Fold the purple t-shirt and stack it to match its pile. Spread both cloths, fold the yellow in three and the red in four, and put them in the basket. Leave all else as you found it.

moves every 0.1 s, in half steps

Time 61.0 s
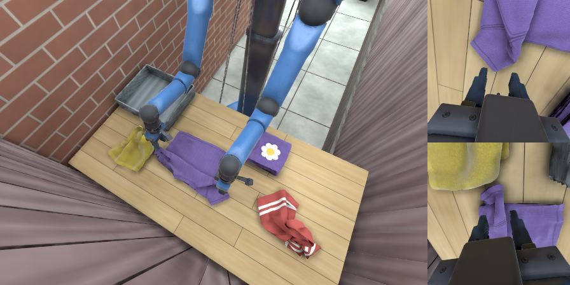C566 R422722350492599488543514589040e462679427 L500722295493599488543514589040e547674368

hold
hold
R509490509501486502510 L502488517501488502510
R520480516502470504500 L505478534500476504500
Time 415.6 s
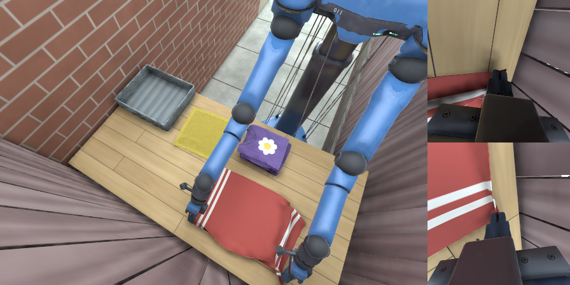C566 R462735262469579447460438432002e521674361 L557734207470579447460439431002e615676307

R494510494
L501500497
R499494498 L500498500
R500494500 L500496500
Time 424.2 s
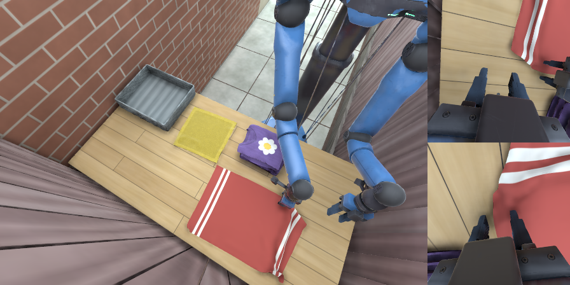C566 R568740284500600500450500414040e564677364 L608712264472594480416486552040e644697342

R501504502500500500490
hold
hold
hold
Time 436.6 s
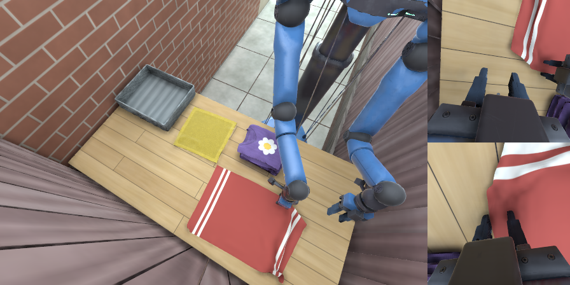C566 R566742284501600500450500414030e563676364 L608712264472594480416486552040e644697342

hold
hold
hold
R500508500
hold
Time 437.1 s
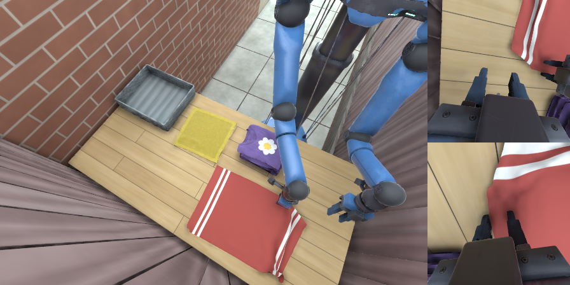C566 R566742284501600500450500414030e563677364 L608712264472594480416486552040e644697342

hold
hold
R499506503
hold
hold
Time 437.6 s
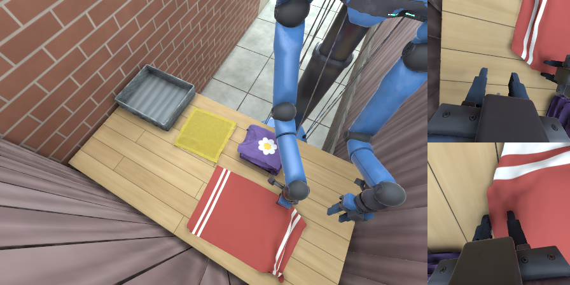C566 R566742284501600500450500414030e563677364 L608712264472594480416486552040e644697342

R499508503500500500490
hold
hold
hold
R500508500501500502497
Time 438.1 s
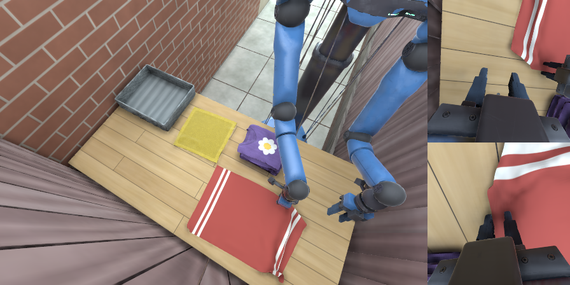C566 R566742284501600500450500414021e563677364 L608712264472594480416486552040e644697342

hold
R500506500500500500492
hold
R498508501
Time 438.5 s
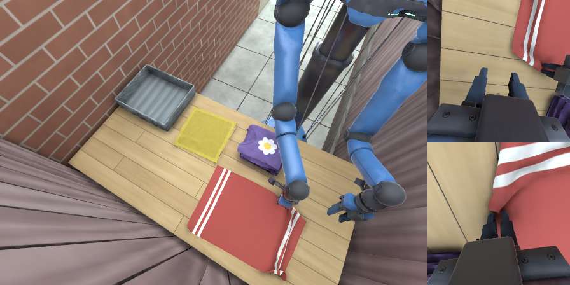C566 R566742284500600500450500414011e563677364 L608712264472594480416486552040e644697342

hold
R499506503502500499494
R499508503502500499494
hold
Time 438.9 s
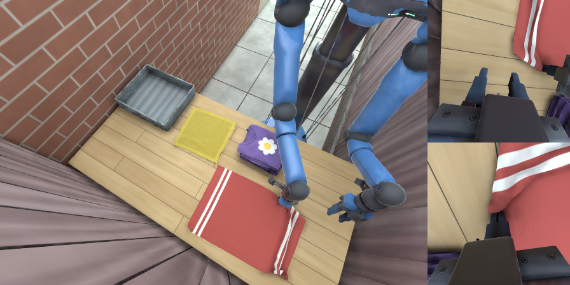C566 R566742284500600500450500414001e563676364 L608712264472594480416486552040e644697342

R499508503500500500500
R499506503
hold
hold
R499508503
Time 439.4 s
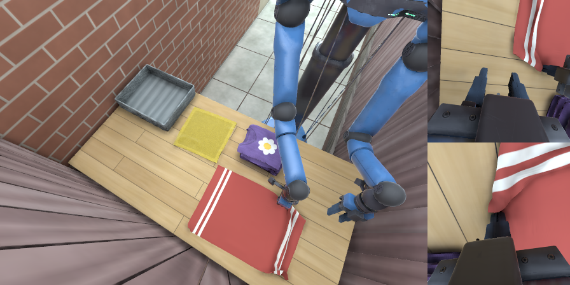C566 R566742284500600500450500414001e563677364 L608712264472594480416486552040e644697342

hold
R499506503
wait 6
R499508503
hold
R499506503
hold
hold
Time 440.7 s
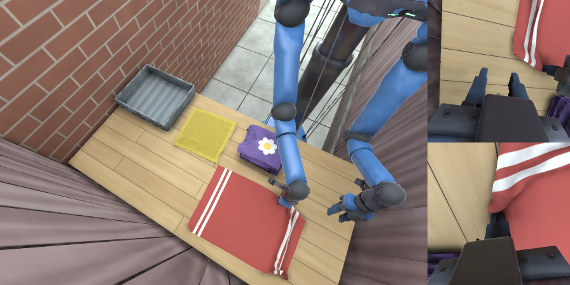C566 R566742284500600500450500414001e563677364 L608712264472594480416486552040e644697342

hold
hold
hold
hold
R499508503
hold
R499506503
hold
hold
hold
hold
hold
hold
R499508503
hold
R499506503
hold
hold
hold
hold
hold
hold
R499508503
hold
R499506503
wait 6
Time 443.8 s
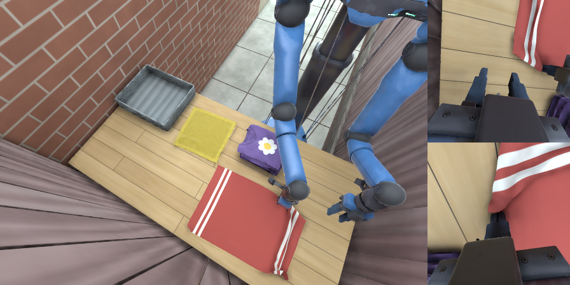C566 R566742284500600500450500414001e563677364 L608712264472594480416486552040e644697342

R498494501
R498488501
R497484499
R497480499
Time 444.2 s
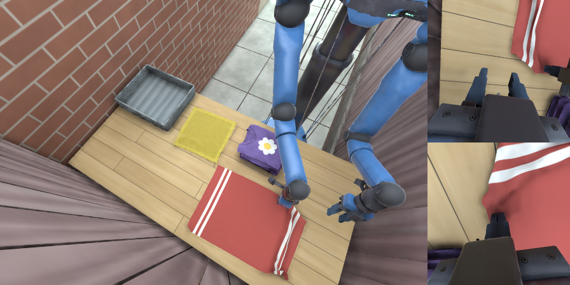C566 R566739284500600500450500414001e563677364 L608713264472594480416486552040e644697342

R499482498
hold
R500498500501500502500
hold
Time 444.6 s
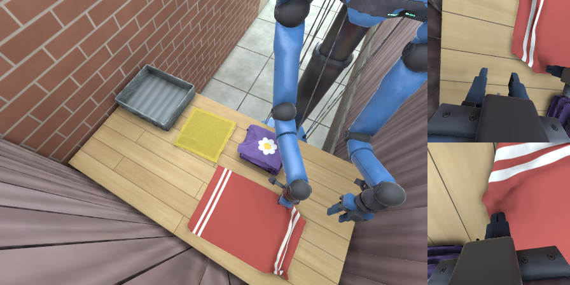C566 R566738284500600500450500414001e563677364 L608712264472594480416486552040e644697342

hold
R498498496500500500540
R497498495500500500540
R494498494500500500540
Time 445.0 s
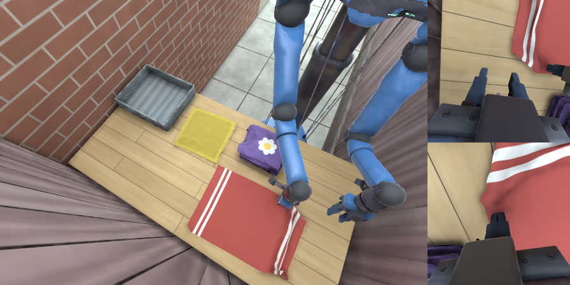C566 R565737283500600500450500414001e563676363 L608712264472594480416486552040e644697342

R494500494500500500540
R496498493499500498540
R496498493499500498540
R496498493500500500531
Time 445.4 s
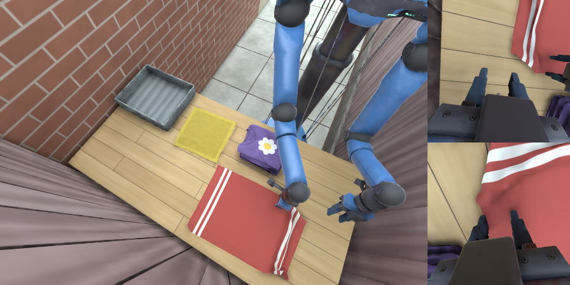C566 R564737281500600500450500414040e562674361 L608712264472594480416486552040e644697342

R496500493
R497510495
R498522501
R498516501
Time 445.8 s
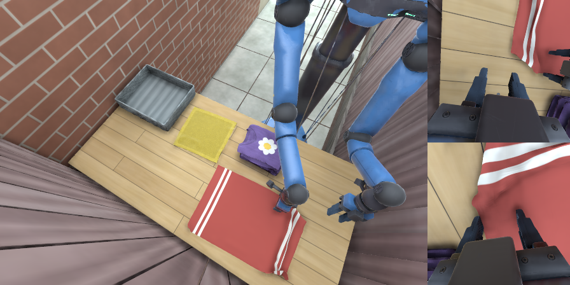C566 R564740281500600500450500414060e562673360 L608712264472594480416486552040e644697342

hold
hold
hold
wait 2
R500502500
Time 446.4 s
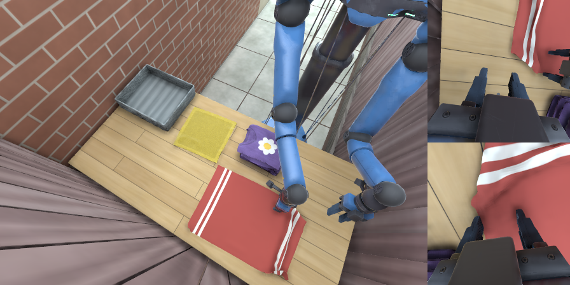C566 R563740281500600500450500414060e562673360 L608712264472594480416486552040e644697342

hold
R500502500500500500480
hold
hold
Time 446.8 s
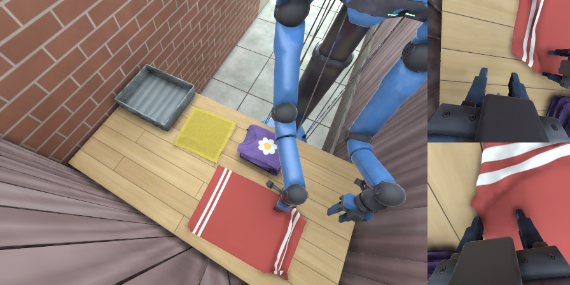C566 R563741281500600500450500414060e562673360 L608712264472594480416486552040e644697342

hold
hold
hold
R501502502
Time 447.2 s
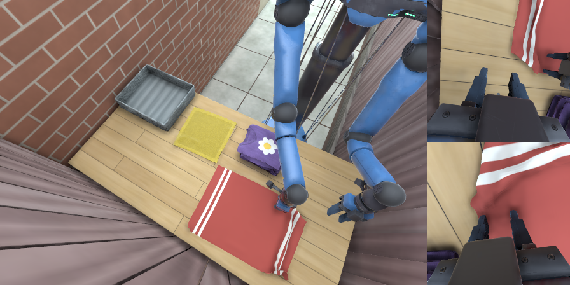C566 R563741281500600500450500414040e562673360 L608712264472594480416486552040e644697342

R501504502
R500504500500500500480
hold
hold
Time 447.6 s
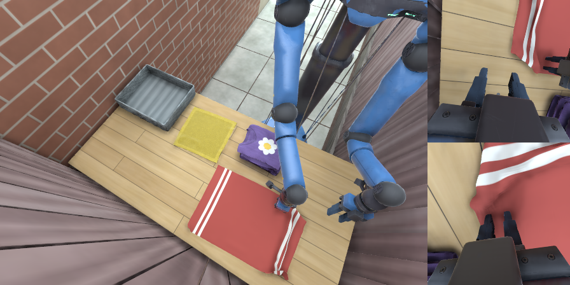C566 R563742281500600500450500414020e562672360 L608712264472594480416486552040e644697342

R501500502
R501504502
hold
R500504500
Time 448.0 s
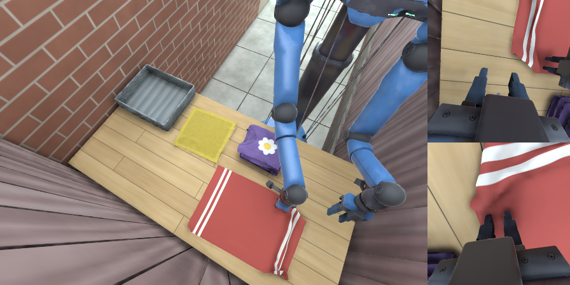C566 R563742281500600500450500414020e562672360 L608712264472594480416486552040e644697342

hold
hold
R500506500
hold
hold
hold
hold
R500504500
hold
R500506500
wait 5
R500504500
hold
R500506500
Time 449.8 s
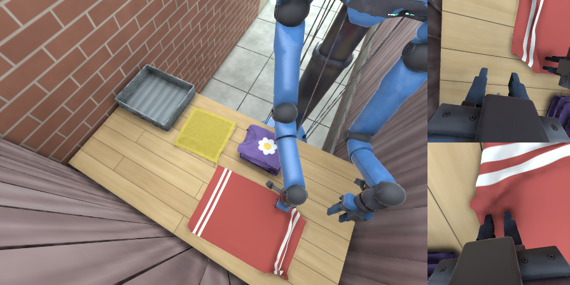C566 R563742281500600501450501414020e562672359 L608712264472594480416486552040e644697342

hold
hold
hold
hold
hold
hold
hold
hold
R500504500
hold
R500506500
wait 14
